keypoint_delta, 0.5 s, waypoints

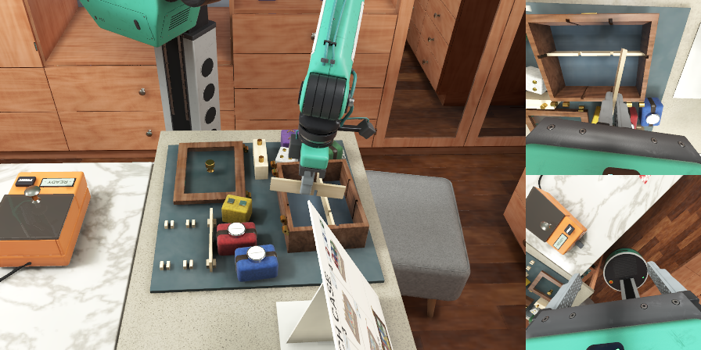R -576 449 925, 0 100 0, -84 0 54, 110. L 94 667 730, -8 100 1, -8 0 -100, 4. Base. Camera 796, 1 66 75, 100 -1 0

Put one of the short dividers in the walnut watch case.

R500500500500500499500500499 L531520508501500500493500491 B500500500
